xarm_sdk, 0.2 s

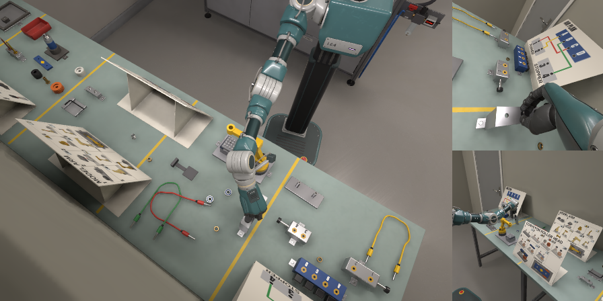R 758 -114 115, 1 0 -100, 71 70 1, 8, tips 15 35 124, 24 55 125, 6 59 125, -10 40 61, -21 40 56. Base. Camera 1037 -129 1076, -43 -14 -89, -33 94 0
arm.set_servo_cartesian([757.6, -114.0, 114.9, 179.7, 0.2, 134.7])
arm.set_gripper_position(68)
arm.move_thumb(15.0, 34.6, 124.3)
arm.move_index(24.5, 55.3, 125.1)
arm.move_middle(5.7, 59.2, 125.4)
arm.move_ring(-9.8, 40.3, 61.3)
arm.move_little(-21.0, 39.5, 55.8)
base.move(0.0, 0.0, 0.0)

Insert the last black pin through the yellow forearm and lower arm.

arm.set_servo_cartesian([757.9, -113.9, 115.0, 179.6, 0.2, 134.7])
arm.set_gripper_position(0)
arm.move_thumb(17.7, 58.7, 114.7)
arm.move_index(21.5, 44.8, 120.9)
arm.move_middle(5.4, 46.6, 119.5)
arm.move_ring(-9.8, 40.3, 57.8)
arm.move_little(-21.1, 40.6, 53.4)
